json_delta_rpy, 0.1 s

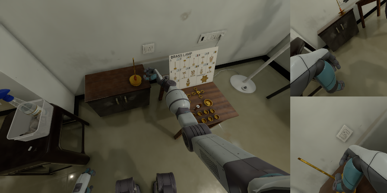R 904 -75 519, 20 98 -7, 98 -21 -5, 19, tips 24 31 133, 25 85 136, 9 54 93. L 200 339 336, -1 0 -100, -100 0 1, 45, tips 21 -25 153, 30 -91 154, 6 -91 154. Base. Head -7 58. Camera 246 -9 1214, 52 -6 -85, -12 -99 0

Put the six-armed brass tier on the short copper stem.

{"right": {"position": {"x": -0.5, "y": -0.1, "z": 1.3}}}
